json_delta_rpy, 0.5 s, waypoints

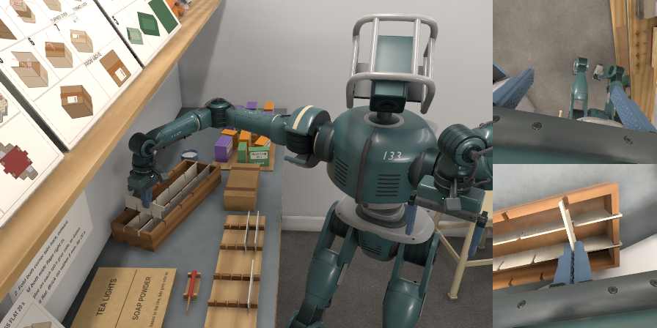R 347 -606 121, 1 -8 -100, 99 16 0, 2. L 340 241 342, 0 0 -100, 0 -100 0, 110. Base. Camera 1158 356 943, -71 -50 -49, -57 82 -3

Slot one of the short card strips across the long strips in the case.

{"right": {"position": {"x": 0.4, "y": 1.8, "z": -13.0}, "rotation": {"roll": 0.1, "pitch": 0.1, "yaw": 0.0}, "grip": 0.00}}
